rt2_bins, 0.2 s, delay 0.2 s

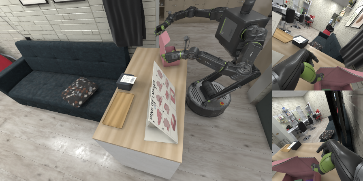R 626 -180 169, 24 85 -47, 96 -27 0, 26, tips 15 19 124, 15 75 125, 6 44 74, -10 40 66, -21 39 60. L 636 145 172, 20 -86 -47, -97 -23 1, 26, tips 15 -19 125, 15 -75 126, 6 -43 74, -10 -40 66, -21 -39 59. Base. Camera 852 985 761, 5 -65 -75, -99 7 -13

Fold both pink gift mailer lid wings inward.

0 128 129 128 128 128 128 187 128 128 128 128 128 128 128 128 128 128 128 128 128 128 128 128 126 128 128 128 128 187 128 128 128 128 128 128 128 128 128 128 128 128 128 128 128 128 128 128
